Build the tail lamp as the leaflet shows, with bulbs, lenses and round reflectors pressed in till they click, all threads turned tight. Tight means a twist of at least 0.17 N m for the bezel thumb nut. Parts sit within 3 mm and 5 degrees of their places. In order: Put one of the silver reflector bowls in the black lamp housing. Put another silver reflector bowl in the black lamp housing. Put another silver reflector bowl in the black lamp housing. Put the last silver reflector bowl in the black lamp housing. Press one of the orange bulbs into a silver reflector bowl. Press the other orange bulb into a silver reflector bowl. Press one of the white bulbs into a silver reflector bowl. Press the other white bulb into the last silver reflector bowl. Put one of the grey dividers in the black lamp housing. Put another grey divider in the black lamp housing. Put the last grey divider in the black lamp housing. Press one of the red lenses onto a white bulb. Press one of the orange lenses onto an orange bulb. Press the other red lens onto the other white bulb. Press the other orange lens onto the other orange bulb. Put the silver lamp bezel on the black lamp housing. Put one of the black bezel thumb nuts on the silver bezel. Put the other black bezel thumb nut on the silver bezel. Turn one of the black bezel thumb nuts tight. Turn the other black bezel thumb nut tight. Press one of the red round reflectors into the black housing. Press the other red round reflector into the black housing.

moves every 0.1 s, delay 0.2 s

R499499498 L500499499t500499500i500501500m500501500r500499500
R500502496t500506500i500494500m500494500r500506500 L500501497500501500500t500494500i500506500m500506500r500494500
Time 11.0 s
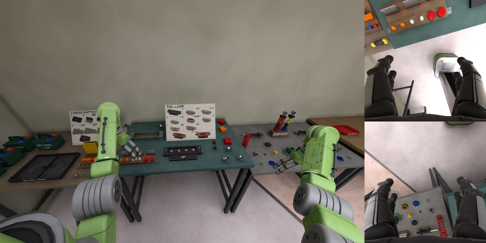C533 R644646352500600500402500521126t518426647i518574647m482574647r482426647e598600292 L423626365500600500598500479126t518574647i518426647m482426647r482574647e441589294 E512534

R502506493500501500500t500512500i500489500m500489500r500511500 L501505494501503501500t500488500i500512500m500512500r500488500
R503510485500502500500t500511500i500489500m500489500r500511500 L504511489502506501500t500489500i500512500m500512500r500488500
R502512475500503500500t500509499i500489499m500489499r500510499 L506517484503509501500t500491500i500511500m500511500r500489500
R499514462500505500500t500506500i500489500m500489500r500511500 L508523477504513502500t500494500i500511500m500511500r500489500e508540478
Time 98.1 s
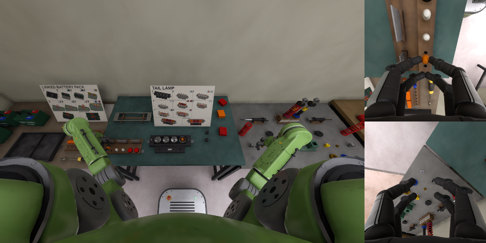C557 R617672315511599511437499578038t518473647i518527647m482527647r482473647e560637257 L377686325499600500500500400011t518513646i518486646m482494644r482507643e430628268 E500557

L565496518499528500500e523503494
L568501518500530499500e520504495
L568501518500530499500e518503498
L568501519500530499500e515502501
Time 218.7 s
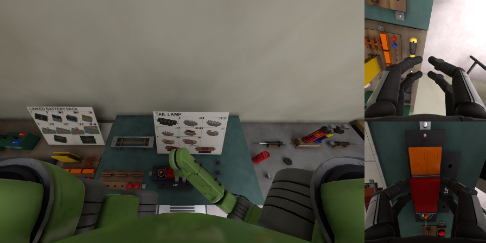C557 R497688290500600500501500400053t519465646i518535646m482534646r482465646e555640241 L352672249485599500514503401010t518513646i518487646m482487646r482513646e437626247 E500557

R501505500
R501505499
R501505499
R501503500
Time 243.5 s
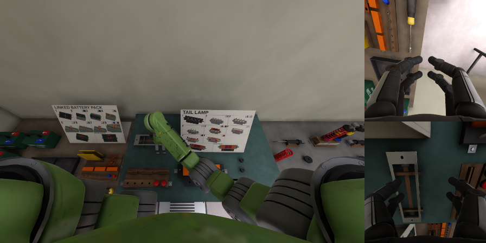C557 R469681328501600498501498400096t518444646i518556647m482556647r482444646e521630275 L352672249485599500514503401010t518513646i518487646m482487646r482513646e437626247 E500557

R478505521
R486509513
R494509505
R499506501
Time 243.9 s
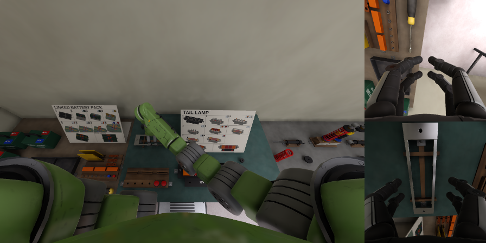C557 R455682342501600497500497400096t518444646i518556647m482556647r482444646e509619287 L353672249485599500514503401010t518513646i518487646m482487646r482513646e438626246 E500557

R501503499
hold
hold
hold
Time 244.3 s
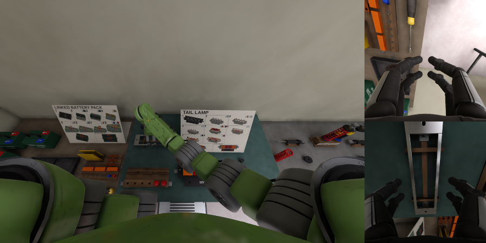C557 R453684343501600498500498400096t518444646i518556647m482556647r482444646e507618289 L353672249485599500514503401010t518513646i518487646m482487646r482513646e438626246 E500557

hold
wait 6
R501503498
R501509498501500500500
R501517498
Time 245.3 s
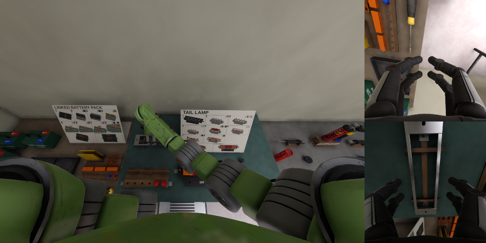C557 R453685343500600498500498400096t518444646i518556647m482556647r482444646e507618289 L353672249485599500514503401010t518513646i518487646m482487646r482513646e438626246 E500557

R501522499501500501500
R502522499
R501517499
R501511499501500500500
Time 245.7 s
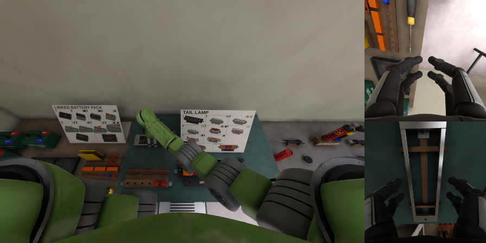C557 R453693343500600499500499400096t518444646i518556647m482556647r482444646e507619289 L353672249485599500514503401010t518513646i518487646m482487646r482513646e438626246 E500557

R501505499
hold
hold
hold
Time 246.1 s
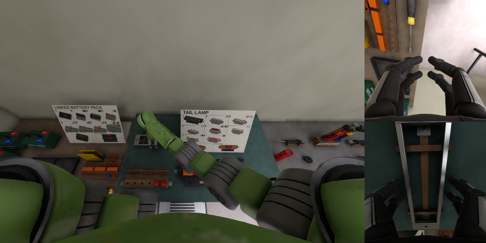C557 R453697343500600500500500400096t518444646i518556647m482556647r482444646e507619289 L353672249485599500514503401010t518513646i518487646m482487646r482513646e438626246 E500557

Rt501511501i500495500m500495500r500507501
Rt501515501i500489500m500489500r500512501
Ri500488500m500488500r500513500
Rt500499500i500496500m500495500r500504500
Rt500501500i500489500m500491500r500508500
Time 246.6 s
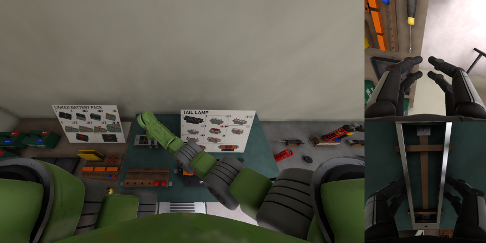C557 R453697343500600500500500400078t519455647i518549647m482549647r482451647e507619289 L353672249485599500514503401010t518513646i518487646m482487646r482513646e438626246 E500557

Rt500515498i500473497m500474497r500525497
Rt500527495i500458490m500458490r500542490
Rt500527495r500543489
Rm500461491r500542490
